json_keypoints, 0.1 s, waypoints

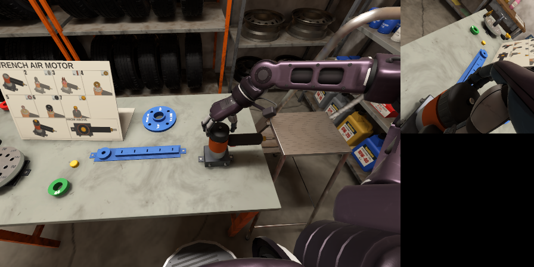R 424 -173 171, 0 -1 -100, 15 99 -1, 62, tips 13 2 105, 20 77 105, 5 77 105, -8 34 55, -18 33 50. Base. Camera 123 -24 583, 59 -17 -79, -28 -96 0
{"arm": {"points": [423.8, -172.2, 291.0, 417.7, -213.7, 171.3, 430.2, -132.3, 170.8], "thumb": [12.8, 1.7, 104.9], "index": [19.7, 76.7, 105.4], "middle": [4.9, 76.6, 105.5], "ring": [-8.2, 33.6, 55.4], "little": [-17.8, 32.7, 50.0]}, "base": [0.0, 0.0, 0.000]}

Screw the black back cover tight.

{"arm": {"points": [423.8, -170.6, 291.1, 445.5, -205.5, 171.2, 402.9, -135.7, 171.1], "thumb": [12.7, 1.8, 104.9], "index": [19.6, 76.5, 105.4], "middle": [4.4, 76.6, 105.5], "ring": [-8.3, 33.7, 54.4], "little": [-17.4, 32.8, 48.4]}, "base": [-0.1, -0.4, 0.000]}
